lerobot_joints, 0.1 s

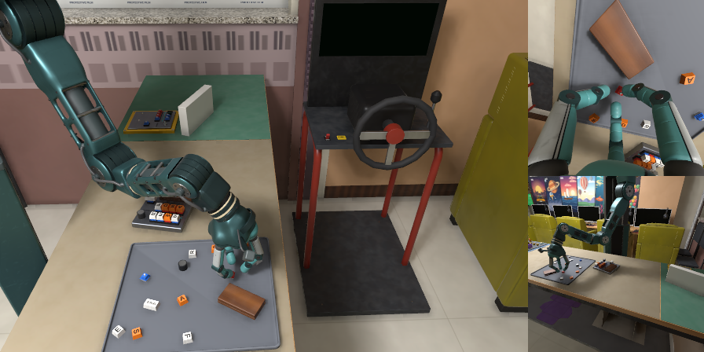R joints 74 25 91 18 -80 154, 249 -458 841, 0 0 -100, -71 71 0, 23, tips 0 -20 153, 17 10 153, -18 10 153. Torso joints 650. Base. Camera -61 -949 1495, 50 64 -58, 79 -62 1
{"j1.pos": 73.8, "j2.pos": 24.6, "j3.pos": 91.3, "j4.pos": 18.5, "j5.pos": -79.9, "j6.pos": 153.9, "grip.pos": 16, "thumb_x.pos": 0.0, "thumb_y.pos": -19.8, "thumb_z.pos": 152.6, "index_x.pos": 17.0, "index_y.pos": 9.8, "index_z.pos": 152.7, "middle_x.pos": -17.6, "middle_y.pos": 10.2, "middle_z.pos": 152.8, "t1.pos": 650.4, "forward.pos": 0.0, "left.pos": 0.0, "turn_left.pos": 0.0}

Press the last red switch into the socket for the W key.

{"j1.pos": 74.1, "j2.pos": 24.3, "j3.pos": 91.1, "j4.pos": 19.3, "j5.pos": -79.8, "j6.pos": 152.6, "grip.pos": 10, "thumb_x.pos": 0.0, "thumb_y.pos": -15.8, "thumb_z.pos": 151.6, "index_x.pos": 12.1, "index_y.pos": 6.8, "index_z.pos": 150.7, "middle_x.pos": -12.6, "middle_y.pos": 7.2, "middle_z.pos": 150.8, "t1.pos": 650.4, "forward.pos": -0.1, "left.pos": 0.1, "turn_left.pos": 0.0}
